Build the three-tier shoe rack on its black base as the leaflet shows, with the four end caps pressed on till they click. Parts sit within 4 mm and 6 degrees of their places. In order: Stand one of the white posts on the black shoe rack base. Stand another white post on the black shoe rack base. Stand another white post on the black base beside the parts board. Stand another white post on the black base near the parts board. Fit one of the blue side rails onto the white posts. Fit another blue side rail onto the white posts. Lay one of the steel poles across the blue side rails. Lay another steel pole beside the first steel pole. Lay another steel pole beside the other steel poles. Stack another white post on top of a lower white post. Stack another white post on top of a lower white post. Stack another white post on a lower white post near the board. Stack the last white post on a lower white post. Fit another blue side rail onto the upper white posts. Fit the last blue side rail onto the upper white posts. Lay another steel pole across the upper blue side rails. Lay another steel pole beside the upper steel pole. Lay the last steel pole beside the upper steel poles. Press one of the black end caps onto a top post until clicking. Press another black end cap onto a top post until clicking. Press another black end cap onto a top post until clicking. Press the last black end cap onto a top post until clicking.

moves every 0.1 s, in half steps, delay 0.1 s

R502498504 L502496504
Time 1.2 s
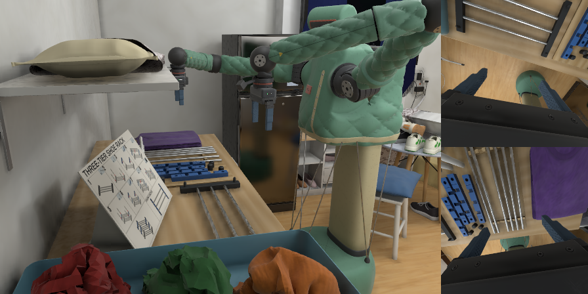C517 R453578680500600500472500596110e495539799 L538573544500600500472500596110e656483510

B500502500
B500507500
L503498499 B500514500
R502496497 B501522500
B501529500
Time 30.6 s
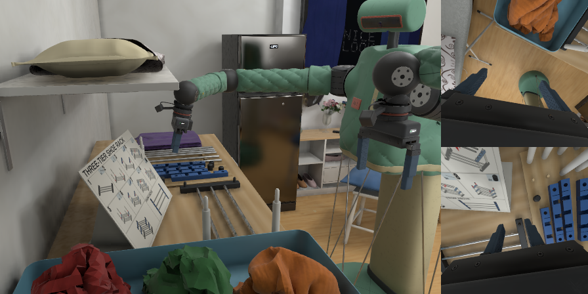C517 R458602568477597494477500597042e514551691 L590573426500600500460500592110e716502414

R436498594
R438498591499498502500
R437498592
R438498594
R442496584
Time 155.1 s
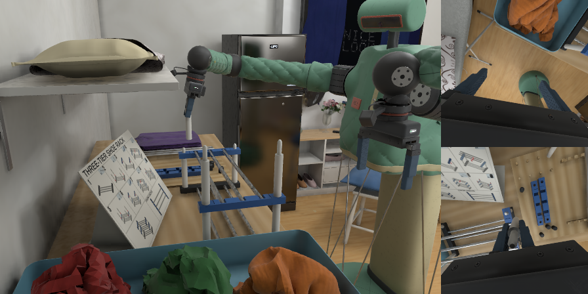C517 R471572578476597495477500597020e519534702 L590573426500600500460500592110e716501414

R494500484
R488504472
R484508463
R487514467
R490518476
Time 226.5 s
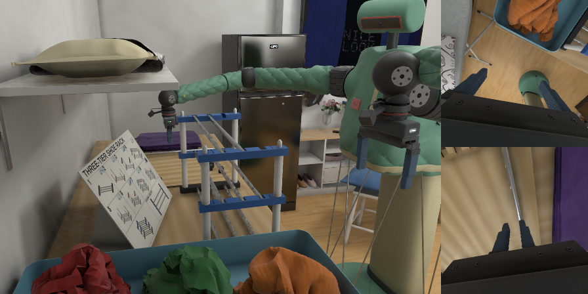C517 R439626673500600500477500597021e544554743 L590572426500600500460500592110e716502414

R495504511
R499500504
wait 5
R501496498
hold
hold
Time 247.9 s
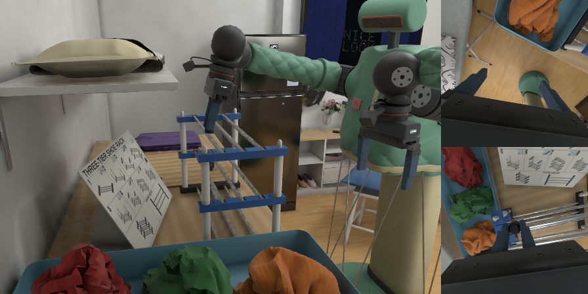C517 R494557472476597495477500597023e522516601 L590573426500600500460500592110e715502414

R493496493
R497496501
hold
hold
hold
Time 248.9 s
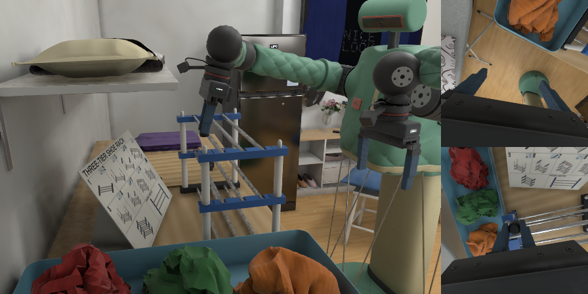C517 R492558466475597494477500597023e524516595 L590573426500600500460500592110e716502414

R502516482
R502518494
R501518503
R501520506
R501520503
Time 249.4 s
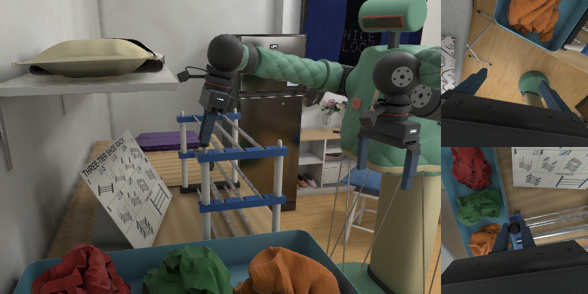C517 R492563461474596494477500597023e526519591 L590573426500600500460500592110e715502414

R502522501
R501520503
R501516503
R498524503
hold
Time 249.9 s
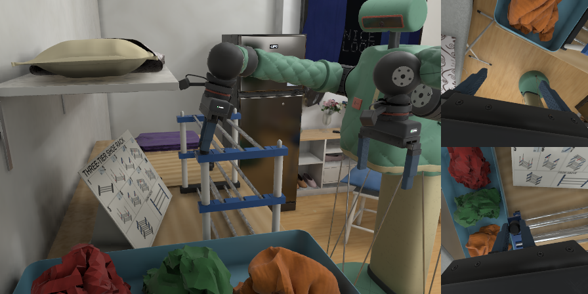C517 R493567461474596493477500597023e525521591 L590572426500600500460500592110e715502413

hold
R499516502
R502510501
R501508503
R502508504
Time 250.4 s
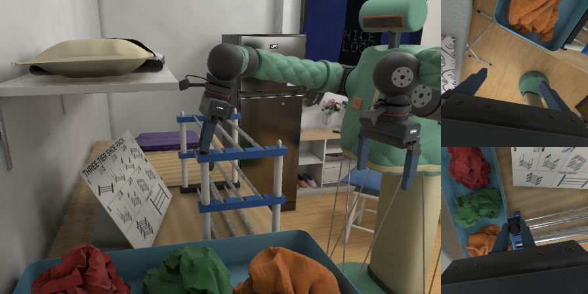C517 R492567461474596494477500597023e525521591 L590573426500600500460500592110e715502413

hold
hold
hold
R502500504
R502494504
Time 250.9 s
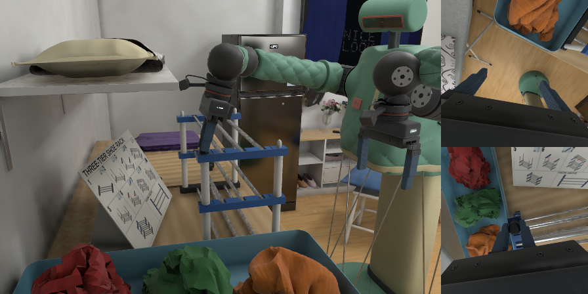C517 R492567461474596494477500597023e525521591 L590573426500600500460500592110e715502413

R502490504
R505488503
R505488503
R504490505
hold
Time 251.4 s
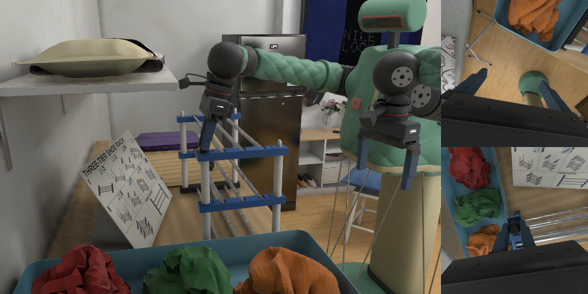C517 R492566461474596494477500597023e525520591 L590573426500600500460500592110e716502414

hold
hold
R501500503
R502502504
R503502502
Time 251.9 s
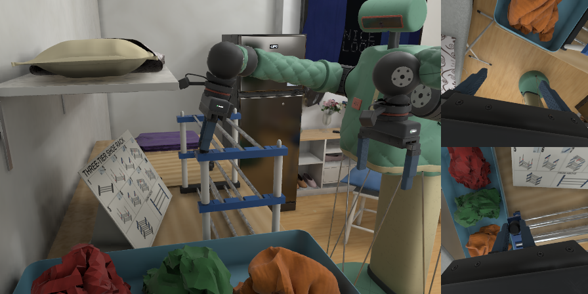C517 R492567461474596494477500597023e525521591 L590573426500600500460500592110e716502414

R503502502500500500519
hold
hold
hold
hold
hold
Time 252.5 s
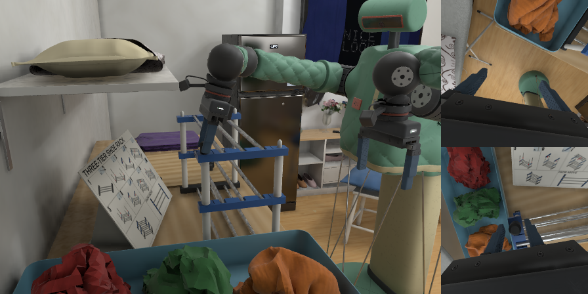C517 R493568461474596494477500597042e525521591 L590573426500600500460500592110e715502414

hold
hold
R501496506
R503496507
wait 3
R502484501
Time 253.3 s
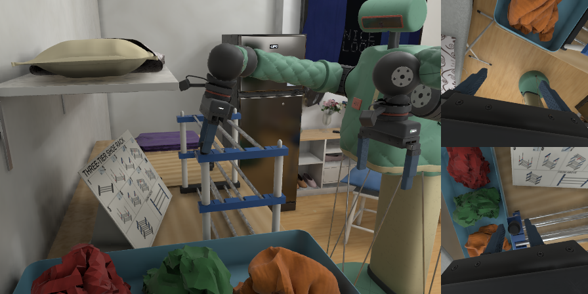C517 R493567462474596494477500597042e525521591 L590573426500600500460500592110e715502414

R502472504
R501458513
R498452528
R495454553
R492462575
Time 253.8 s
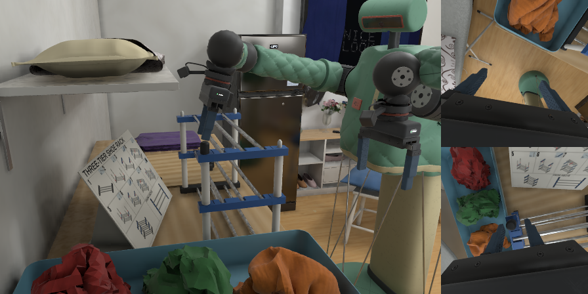C517 R492559465474596494477500597042e525517594 L590573426500600500460500592110e715502414

R489476594
R488490606
R487502610
R489508609
R487512607
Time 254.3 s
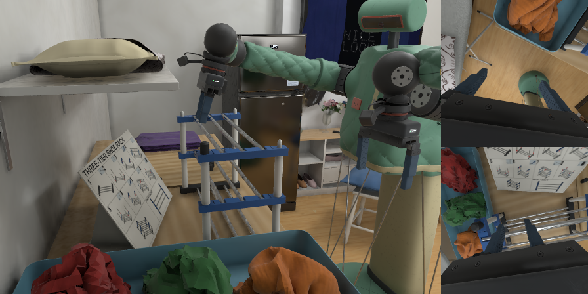C517 R489556494474596493477500597042e515515624 L590573426500600500460500592110e716502414

R487514607
R486514612
R487512610
R486512609
R486510609
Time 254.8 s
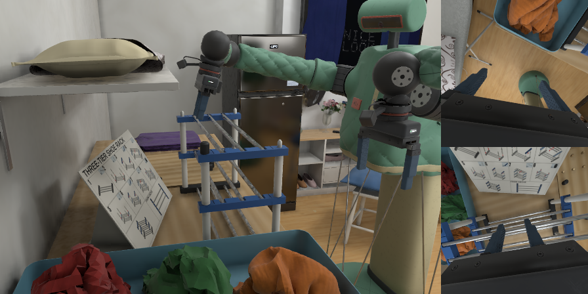C517 R485560523474596493477500597042e511518653 L590573426500600500460500592110e716502414

R485508611499500497500
R485504611501500496500e504516590
R486502609502500494500e508510583
R485498611503500492500
R483494607503500492500
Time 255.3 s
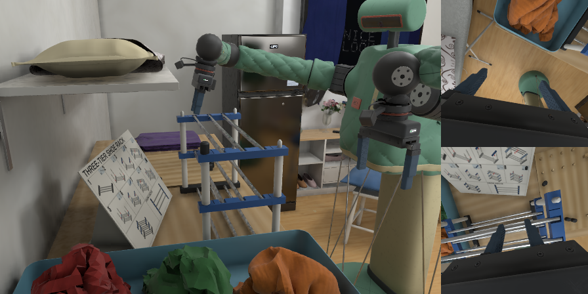C517 R481562550477597494477501597042e513520675 L590573426500600500460500592110e716502413

R479492609503502492500
R478496606503500492500
R475502604503500492500e520514570
R473514593502500494500e518518558
R471528582502500494500e514524546
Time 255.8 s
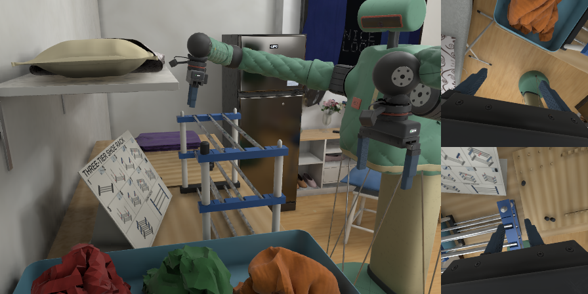C517 R475562578484599496477501597042e519524699 L590573426500600500460500592110e716502413

R470552565502500494500
R469572549502500494500
R469588535503502492500
R469596525503500492500
R468600515502500494500e489542485
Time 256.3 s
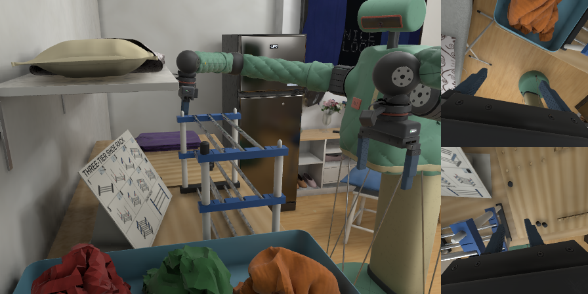C517 R466581592491600498477500597042e522533709 L590573426500600500460500592110e716502413

R466596508502500494500
R461592500502500494500
R455594491502500494500
R451590486502500494500
R452588482502500494500
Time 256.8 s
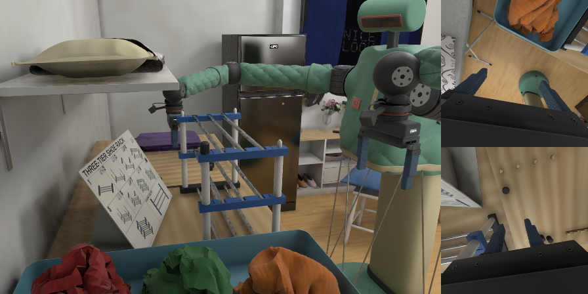C517 R455607591497600499477500597042e519544704 L590573426500600500460500592110e716502413

R459578479
R467562477498500499500
R480540484
R490524490
R495508497
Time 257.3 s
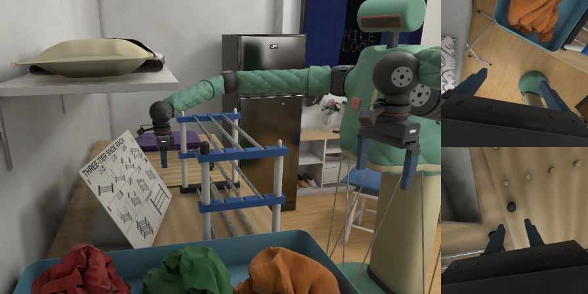C517 R446625586501600500477500597042e515554693 L590573426500600500460500592110e716502413

hold
hold
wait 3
R500498500
hold
hold
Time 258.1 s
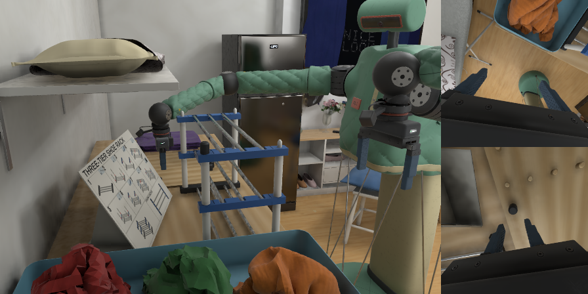C517 R445626585500600500477501597042e514555691 L590573426500600500460500592110e716502413

hold
R496504502
R492512502e493504475
R486526500502500501500
R481534496
R485538497
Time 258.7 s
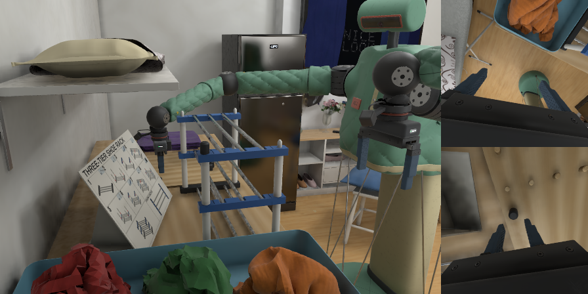C517 R442630585500600500477500597042e514555689 L590573426500600500460500592110e716502413

R491532499
R496528502
R501524503
R503522502
R502518501
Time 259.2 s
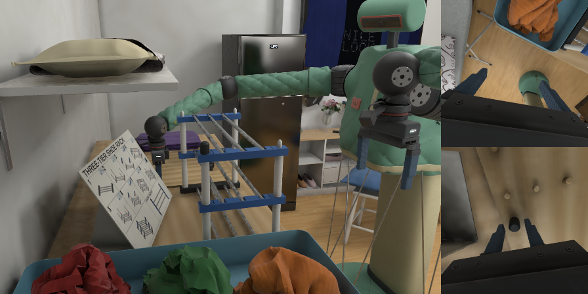C517 R440639584500600500477500597042e513559686 L590573426500600500460500592110e716502414

hold
hold
R501496503500500500460
R502496504500500500460
R502496504500500500462
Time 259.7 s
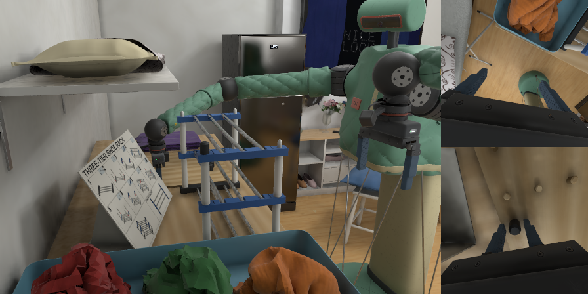C517 R440641584500600500477500597023e513561686 L590573426500600500460500592110e716502414

R501498503
hold
R502498501
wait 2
R502486501
R503472502
R512450508
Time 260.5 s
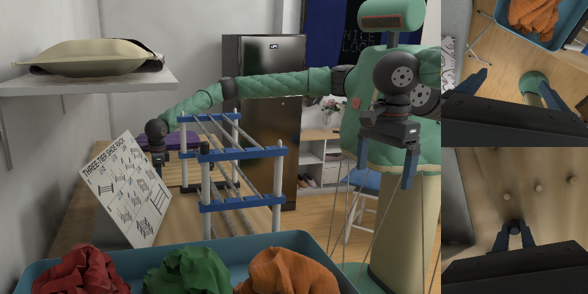C517 R440641584500600501477499597023e513561686 L590573426500600500460500592110e716502413

R521432515
R534416521
R548410526
R556408528
R558408528
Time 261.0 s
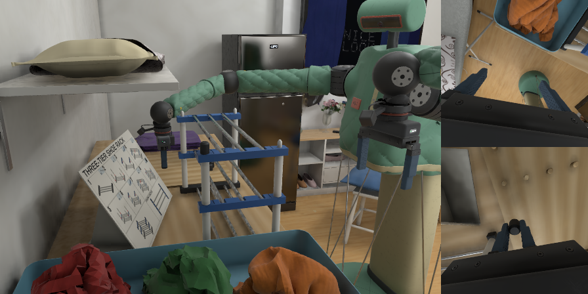C517 R449620589499600500477499597023e516550698 L590573426500600500460500592110e716502414

R561410525e512460535 Le486506493
R561410520e513462531
R560406515e512462525
R558406508e508462513
R552402499
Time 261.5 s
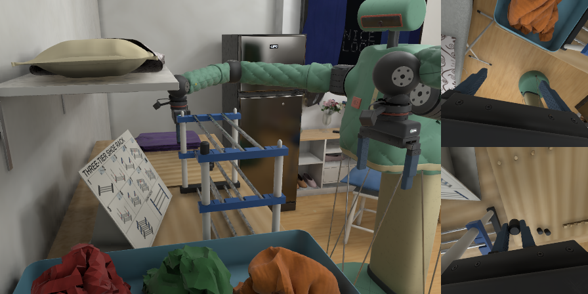C517 R465596594499600500477500597023e521539708 L590573426500600500460500592110e716502413

R547398488
R545398477
R545404470
R547412460e490458464
R549424449e487460452
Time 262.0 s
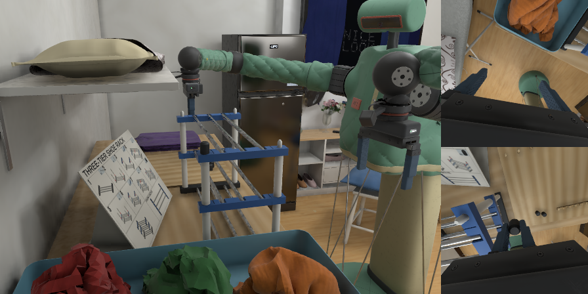C517 R477570588500600501477499597023e521527705 L590573426500600500460500592110e716502413

R552444434e481470439
R556464422e478480429
R557484413e477486421
R557494410e476494415
R557500410e478494415
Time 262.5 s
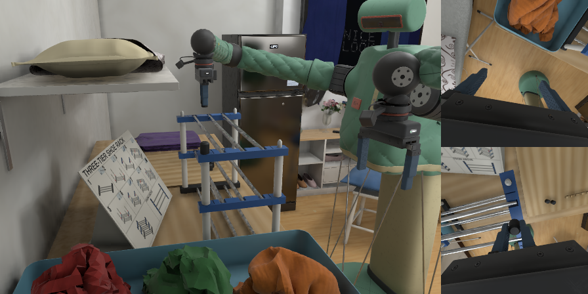C517 R491560567500600501477499597023e516521688 L590573426500600500460500592110e715502413

R558500409e481494412
R557498410e484492407
R558496409
R558496409
R558496409
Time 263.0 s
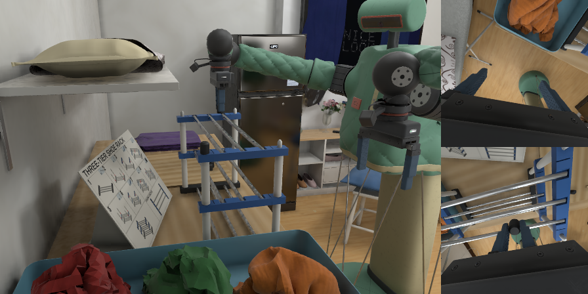C517 R504560544500600501477499597023e513518669 L590573426500600500460500592110e716502413

R559494410
R558492411e502490402
R557492413e506490400
R559492410e509494395
R557492410e514498395
